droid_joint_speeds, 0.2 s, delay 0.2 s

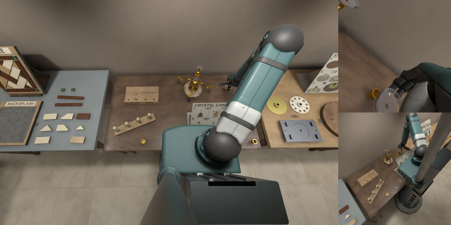R joints 30 56 109 -22 -18, 526 -264 159, -8 -16 -98, 96 -28 -3, 50, tips 16 15 124, 25 79 125, 6 79 125. Torso joints 823. Base. Head 0 69. Camera -4 173 988, 36 0 -93, 0 -100 0

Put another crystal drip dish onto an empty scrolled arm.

[-0.36, -0.13, 0.25, -0.14, 0.00, 0.63, 0.000, 0.000, 0.000, 0.000, 0.000, 0.000, 0.000, 0.000, 0.000, 0.000, 0.000, 0.000, 0.00, 0.00, 0.00]
